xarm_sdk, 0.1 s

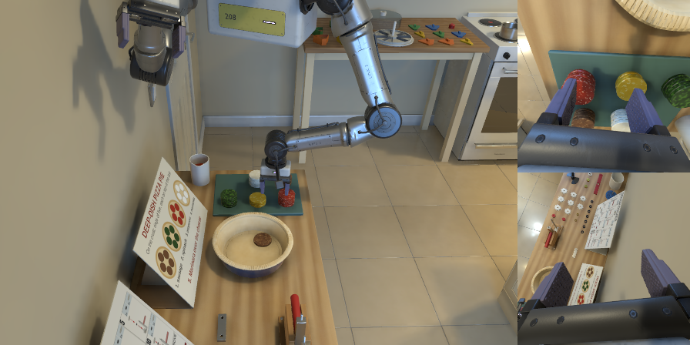R 609 22 727, 64 32 -70, 70 -63 35, 94. L 186 129 101, 0 0 -100, 29 -96 0, 69. Base. Camera 1296 525 1044, -74 -30 -60, -39 92 1
right.set_servo_cartesian([609.1, 22.0, 727.4, 153.9, -38.3, 64.7])
right.set_gripper_position(850)
left.set_servo_cartesian([186.2, 128.5, 100.5, -179.9, -0.3, 16.8])
left.set_gripper_position(622)
base.move(0.0, 0.0, 0.0)

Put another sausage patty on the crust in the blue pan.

right.set_servo_cartesian([609.0, 22.0, 727.3, 153.9, -38.3, 64.7])
left.set_servo_cartesian([132.5, 122.5, 100.5, -179.9, 0.2, 23.8])
base.move(-0.1, -0.1, 0.0)
